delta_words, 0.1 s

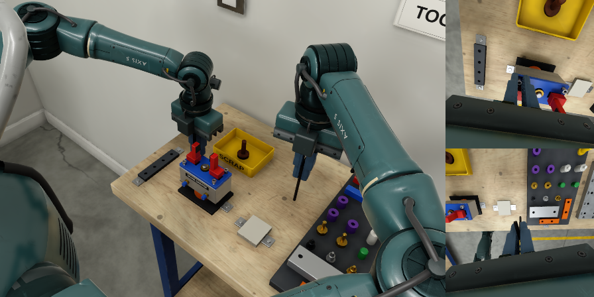R 148 484 448, -1 100 -2, 88 0 -47, 4. L -47 606 624, 0 100 0, 77 0 -64, 9. Base. Camera 707, 1 69 72, 100 -2 0

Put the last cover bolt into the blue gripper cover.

R right 0 close 4 L right 1 near 1 open 11 B500500500
